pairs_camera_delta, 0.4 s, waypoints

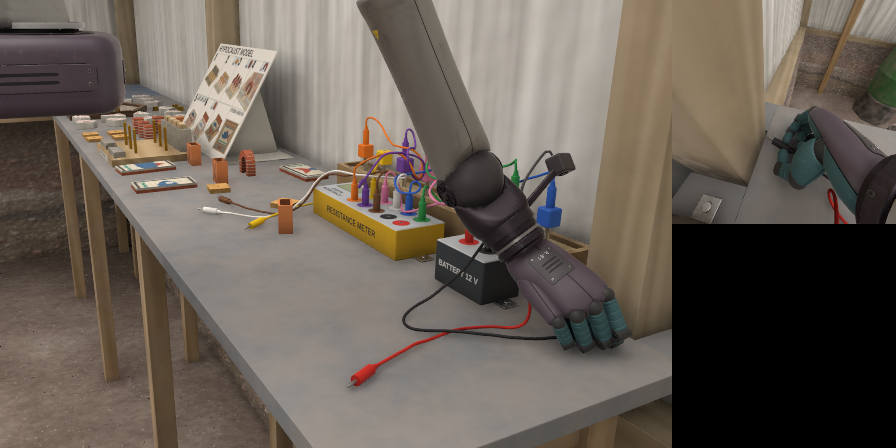R 303 133 750, 44 78 45, 38 29 -88, 2, tips 17 34 106, 18 59 109, 6 43 74, -10 40 66, -21 38 59. Base. Camera 352, 1 -95 -31

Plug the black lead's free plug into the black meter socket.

position x=-29 y=+3 z=-16 grip=-2 thumb thumb_x=+1 thumb_y=+6 thumb_z=-4 index index_x=+1 index_y=-8 index_z=-4 middle middle_x=+0 middle_y=+0 middle_z=-3 ring ring_x=+0 ring_y=+0 ring_z=-3 little little_x=+1 little_y=+1 little_z=-3 | base forward=+0 left=+0 turn_left=+0.0
